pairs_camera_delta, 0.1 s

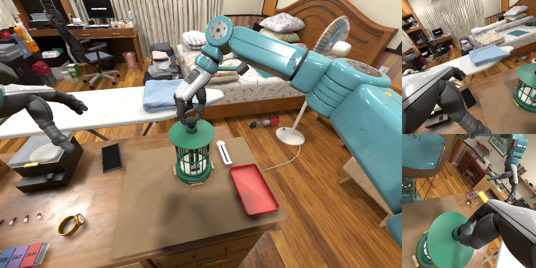R -29 -44 473, 0 75 66, -84 36 -40, 14, tips 16 26 124, 15 66 125, 7 45 63. L -275 -16 366, 37 60 71, 34 62 -70, 96, tips 15 25 116, 21 -118 116, 4 -119 118. Base. Head -17 42. Camera 535, 0 -75 -67

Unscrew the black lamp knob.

R: position x=+1 y=+0 z=+0 rotation rx=+0.0 ry=+4.5 rz=+4.1 grip=-14 thumb thumb_x=+0 thumb_y=+2 thumb_z=-1 index index_x=+0 index_y=-2 index_z=+0 middle middle_x=+0 middle_y=+0 middle_z=+1 | L: position x=+0 y=+0 z=+0 thumb thumb_x=+0 thumb_y=+0 thumb_z=+0 index index_x=+0 index_y=+0 index_z=+0 middle middle_x=+0 middle_y=+0 middle_z=+0 | head pan=+0.1 tilt=+0.0
